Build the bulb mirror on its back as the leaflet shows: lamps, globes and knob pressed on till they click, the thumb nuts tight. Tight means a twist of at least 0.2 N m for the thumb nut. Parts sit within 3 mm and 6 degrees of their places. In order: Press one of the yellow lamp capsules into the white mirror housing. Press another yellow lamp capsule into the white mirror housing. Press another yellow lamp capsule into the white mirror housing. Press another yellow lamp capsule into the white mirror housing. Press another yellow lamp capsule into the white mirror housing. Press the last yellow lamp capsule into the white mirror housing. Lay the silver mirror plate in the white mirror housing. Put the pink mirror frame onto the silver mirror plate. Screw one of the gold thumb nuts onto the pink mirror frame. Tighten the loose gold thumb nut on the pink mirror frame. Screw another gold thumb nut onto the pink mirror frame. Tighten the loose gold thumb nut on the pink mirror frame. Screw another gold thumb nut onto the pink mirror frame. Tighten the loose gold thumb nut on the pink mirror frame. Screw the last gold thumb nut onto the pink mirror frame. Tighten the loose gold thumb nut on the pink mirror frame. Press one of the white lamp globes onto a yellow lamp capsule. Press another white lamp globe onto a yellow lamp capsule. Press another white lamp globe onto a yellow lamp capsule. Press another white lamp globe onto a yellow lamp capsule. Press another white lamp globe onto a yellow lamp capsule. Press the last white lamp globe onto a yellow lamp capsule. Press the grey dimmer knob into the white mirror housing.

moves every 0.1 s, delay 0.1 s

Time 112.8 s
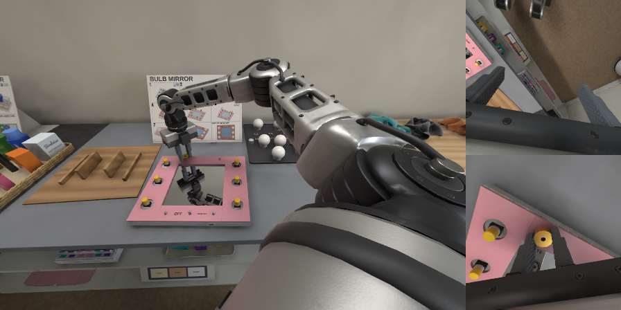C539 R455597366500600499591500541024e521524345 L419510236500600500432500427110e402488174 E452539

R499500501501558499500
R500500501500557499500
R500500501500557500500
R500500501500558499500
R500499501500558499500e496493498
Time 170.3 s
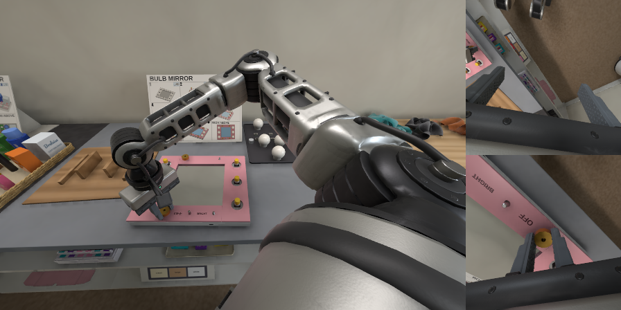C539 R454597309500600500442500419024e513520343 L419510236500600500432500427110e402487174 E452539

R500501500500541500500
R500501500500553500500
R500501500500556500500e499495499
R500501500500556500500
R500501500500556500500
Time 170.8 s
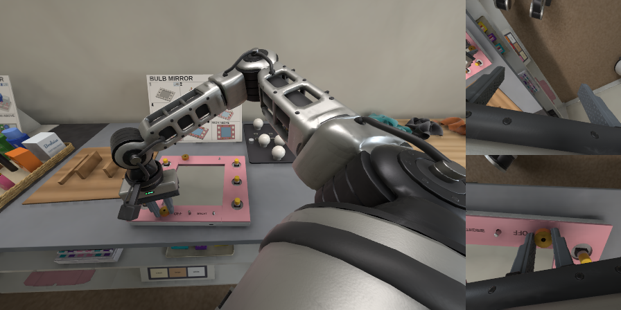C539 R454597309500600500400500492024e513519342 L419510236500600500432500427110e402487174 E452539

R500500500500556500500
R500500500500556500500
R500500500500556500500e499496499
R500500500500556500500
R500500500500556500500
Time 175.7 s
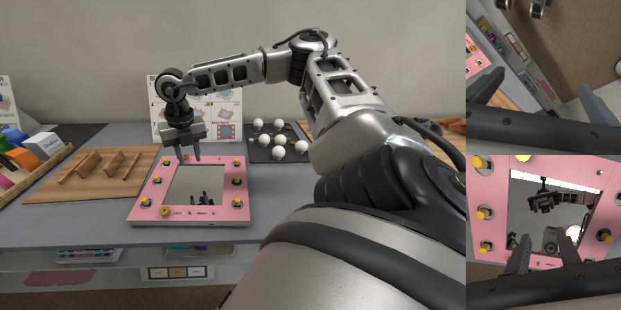C539 R470579345500600499589501546037e541514344 L419510236500600500432500427110e402487174 E452539

R521500549501484500500
R521499549500484500500
R521500549500484500500
R521501549501484500500e505503500
R522500549501483500500e500501501
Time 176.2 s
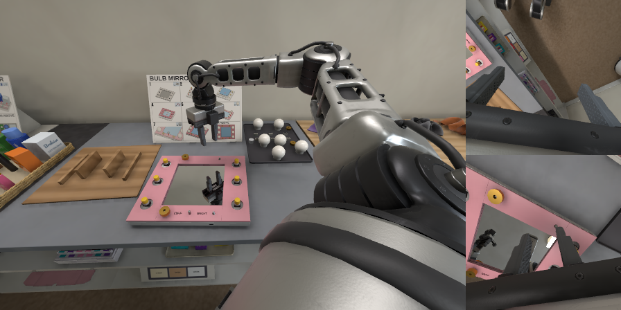C539 R482579371500600499572501570037e548518344 L419510236500600500432500427110e402487174 E452539

R521499549501483500500
R522500549501484500500
R521500549501484500500
R520500548500484500500
R519500545500485499500
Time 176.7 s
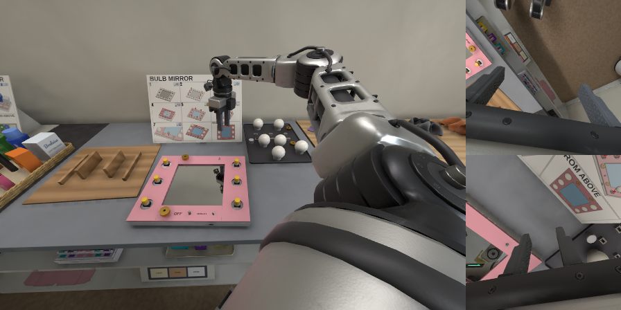C539 R494579397500600499548501588037e543521345 L419510236500600500432500427110e402487174 E452539

R515500534501488500500
R509500523501492500500
R504500512501496500500
hold
hold
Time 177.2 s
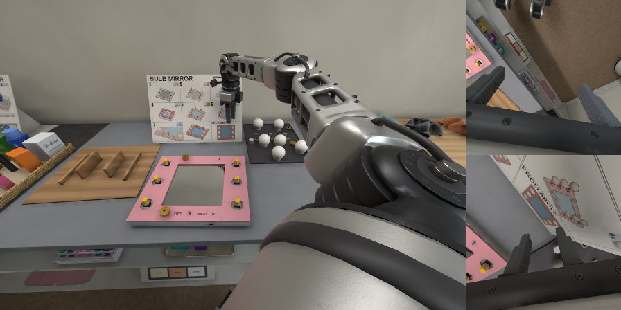C539 R499579408500600500536500593037e535523346 L419510236500600500432500427110e402487174 E452539

hold
B500500496
B500500484
B500500468
R502501500 B500500452
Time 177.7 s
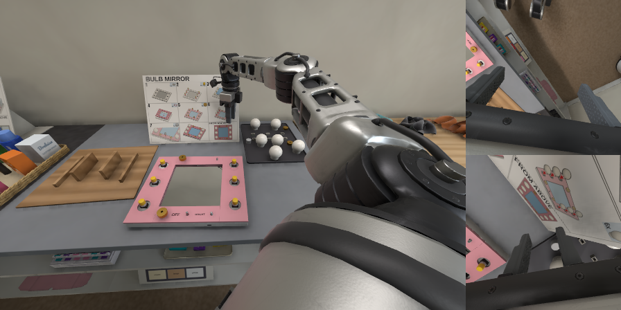C539 R499579408500600500537500593037e533523347 L419510236500600500432500427110e403487172 E452539

L501500501 B500500441
R502500501 B500500433
L500500501 B500500431
R501500500 B500500433
B500500440
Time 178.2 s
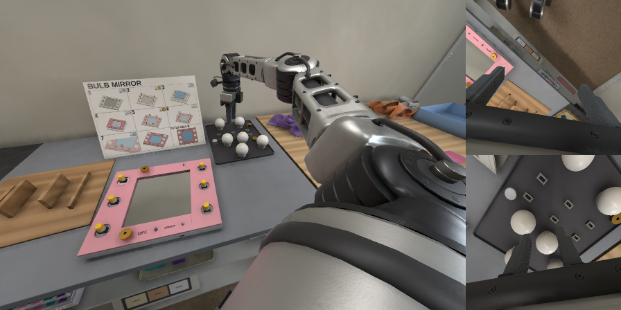C539 R499579408500600500537500593037e533523347 L419510236500600500432500427110e404487172 E452539

B500500452
R499499500 B500500467
R498499499 L500500499 B500500483
R498500499
R498500500 L499500499
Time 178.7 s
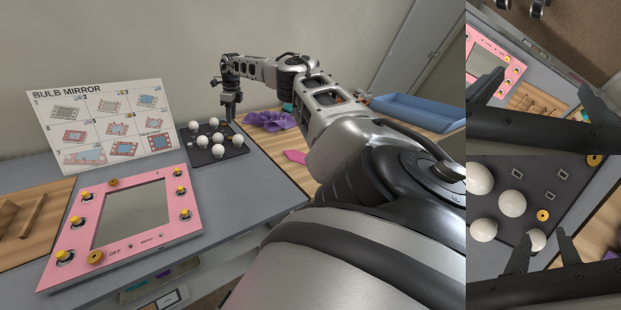C539 R499579408500600500536500593037e536523346 L419510236500600500432500427110e402487174 E452539

L499500499
hold
hold
R500508500
R500518500
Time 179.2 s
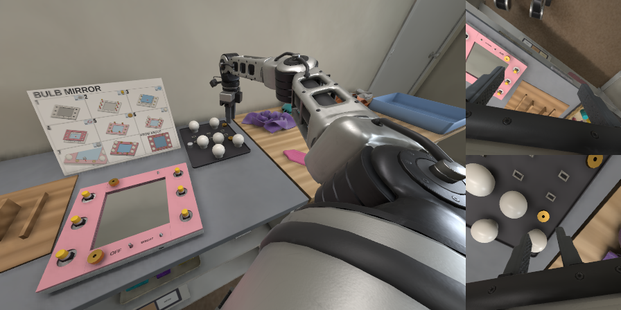C539 R498580408500600500537500593037e535523346 L419510236500600500432500427110e402488174 E452539

R500530500
R500538500
R500541500
R500538500
R500529500
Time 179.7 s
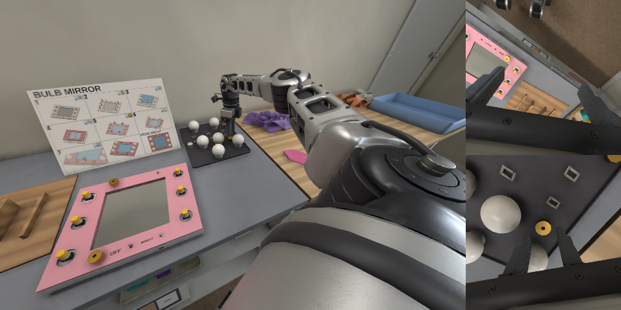C539 R499599408500600500537500593037e534532347 L419510236500600500432500427110e402488174 E452539

R500520500
R500510501
hold
hold
R500499500500500500463
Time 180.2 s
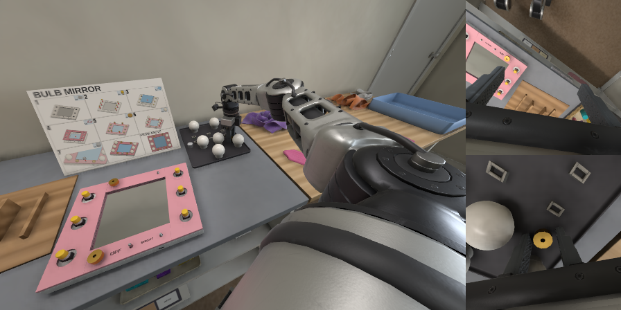C539 R498605408500600500536500593037e533535347 L419510236500600500432500427110e402488174 E452539

hold
hold
hold
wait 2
R500490500
R500479499500499500500
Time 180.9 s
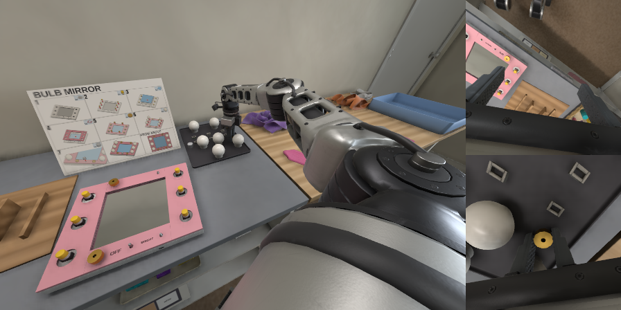C539 R498603408500600500537500593026e533534347 L419510236500600500432500427110e402488174 E452539

R498466494500494500500
R495460486500487500500
R490466473500475500500
R487478461500464500500
R484490455499458499500e524490495
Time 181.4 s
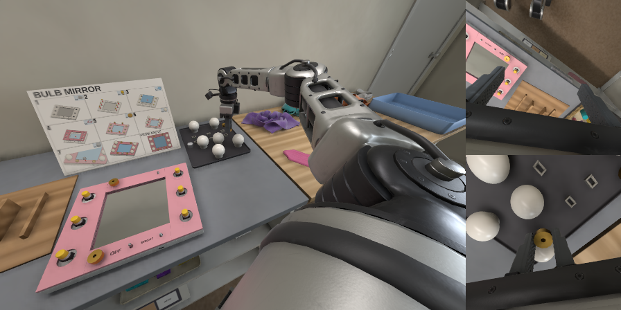C539 R495587398500600501502499600026e545525346 L419510236500600500432500427110e402488174 E452539

R483497453499455500500e516492497
R482500452499455500500e513496497
R483501452499455500500
R483501452499454500500
R483501452499454500500
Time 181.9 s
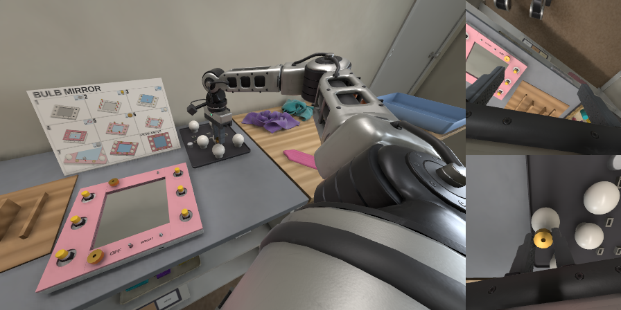C539 R485586373500600501427500569026e551523344 L419510236500600500432500427110e402487174 E452539

R482500453499455500500
R482500453499455500500
R483500452500455500500e490494501
R483501452500456500500
R483500453499456500500
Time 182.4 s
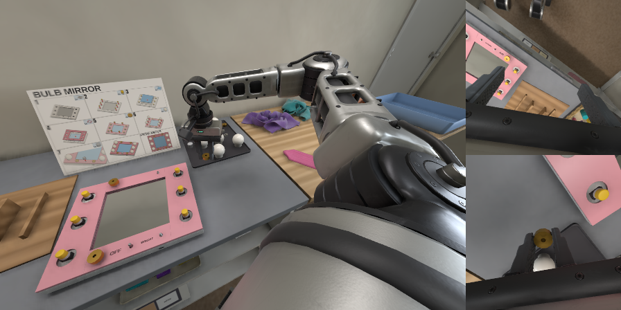C539 R476585347500600501400500492026e547521345 L419510236500600500432500427110e402487174 E452539

R483501453499455499500
R483500453500455500500
R483500453500455500500
R483500453499455500500e468494499
R482500453499455500500e464493497
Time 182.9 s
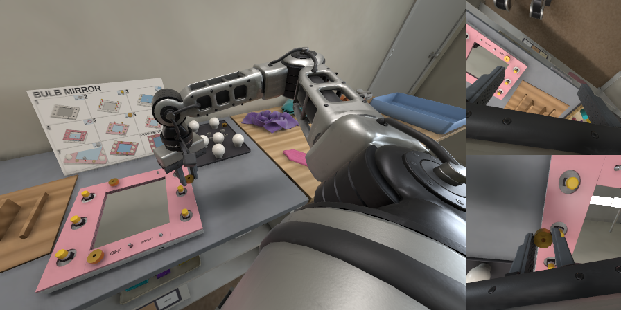C539 R465586320500600500446500416026e533520346 L419510236500600500432500427110e402488174 E452539

R483500453500455500500e464494496
R483500453500456500500
R483502454499456500500
R484504457499459500500
R490510471499472500500
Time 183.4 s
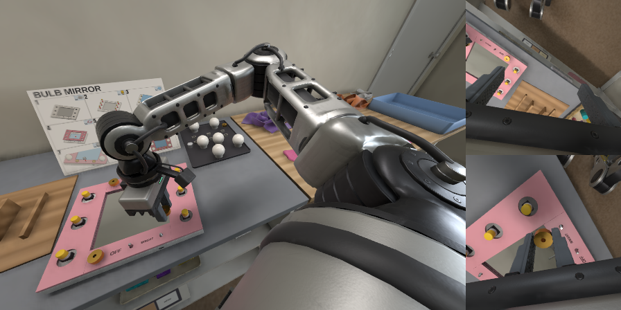C539 R457587296500600500522500402026e512519342 L419510236500600500432500427110e402488174 E452539

R495515486500487500500
R499512496500496500500
hold
hold
hold
R499503501500496500500
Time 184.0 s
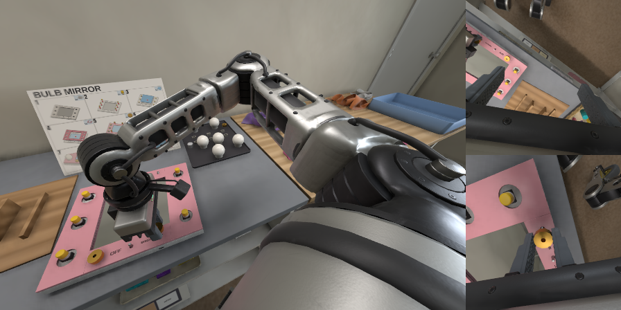C539 R456591294500600500528500404026e508521341 L419510236500600500432500427110e402488174 E452539

R499507501500492500500
R499510501500491500500
R499511501500492500500
R500510501
R500509500
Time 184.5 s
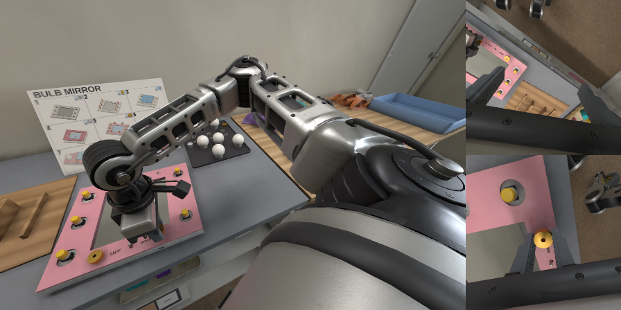C539 R456595294500600500540500408026e508524341 L419510236500600500432500427110e402488174 E452539

hold
R500502500
hold
hold
R500500500500523500500e499496499
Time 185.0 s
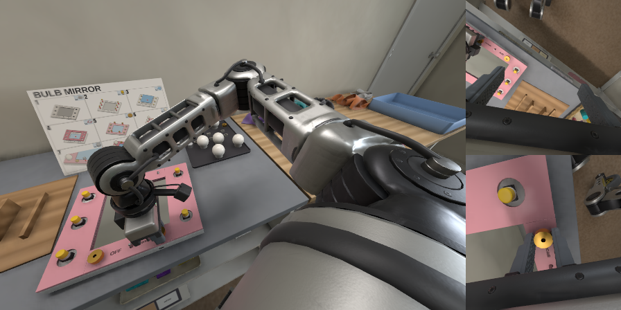C539 R455597294500600500540500408026e507525341 L419510236500600500432500427110e402488174 E452539

R500499500500547500500
R500499500500557500500
R500499500500557500500
R500499500500557500500
R500499500500558500500e502497501
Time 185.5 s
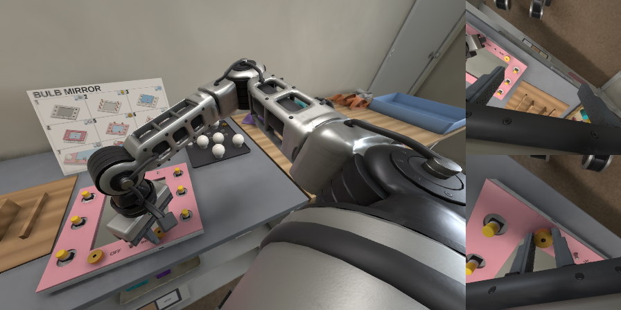C539 R455597294500600500448500415026e507524341 L419510236500600500432500427110e402488174 E452539

R500499500500558500500
R500499500500557500500
R500499500500557500500
R500499500500558500500e499497499
R500499500500558500500
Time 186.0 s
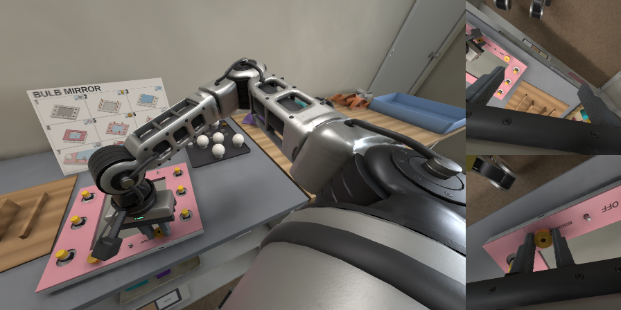C539 R455597294500600499400500504026e508524341 L419510236500600500432500427110e402487174 E452539

R500499500500557500500
R500499500500557500500
R500499500500558500500
R500499500500558500500e498496498
R500499500500558500500
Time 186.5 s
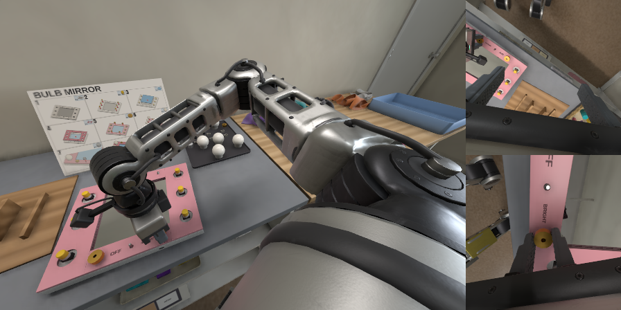C539 R455597294499600500464500593026e508524341 L419510236500600500432500427110e402488174 E452539

R500499500500557500500
R500499500500557500500
R500499500500558500500
R500499500500558500500e499497499
R500499500500557500500
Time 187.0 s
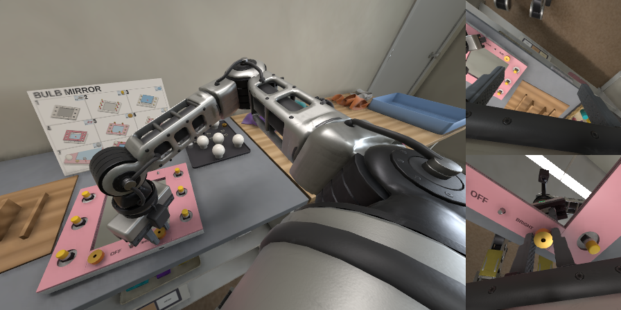C539 R455597294499600500555500583026e507523341 L419510236500600500432500427110e402488174 E452539

R500499500500557500500
R500499500500558500500
R500499500500558500500e499497499
R500499500500558500500
R500499500500554500500
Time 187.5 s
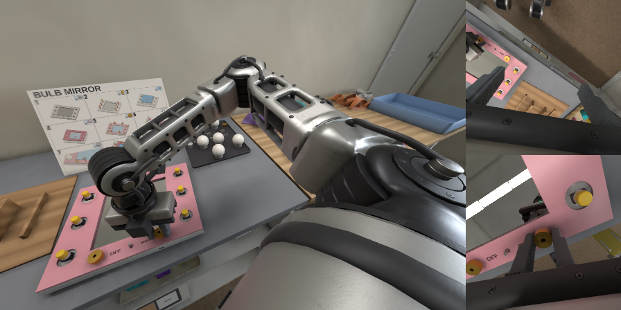C539 R456597294500600501599500483026e507522341 L419510236500600500432500427110e402488174 E452539

R500499500500534500500
hold
R500498500500502500500
hold
R500500500
hold
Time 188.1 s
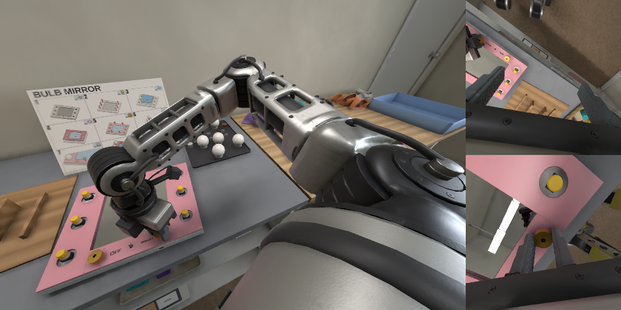C539 R455597294500600501593500463026e507523341 L419510236500600500432500427110e402488174 E452539

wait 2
R500500500500500500510
hold
R500500500500498500500
R500500500500481500500
R500499500500459500500
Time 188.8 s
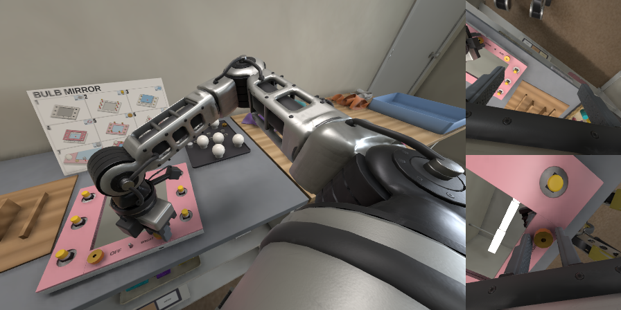C539 R455597294500600501594500467036e507523341 L419510236500600500432500427110e402488174 E452539

R500499500500446500500
R500499500500442500500
R500500500500442500500e499498499
R500500500500442500500
R500500500500442500500
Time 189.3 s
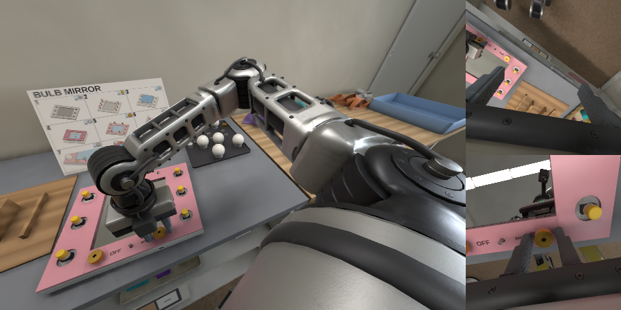C539 R455597294500600500572500569036e507523341 L419510236500600500432500427110e402488174 E452539

R500500500500442500500
R500500500500442500500
R500500500500442500500e499499499
R500500500500443500500
R500500500500443500500
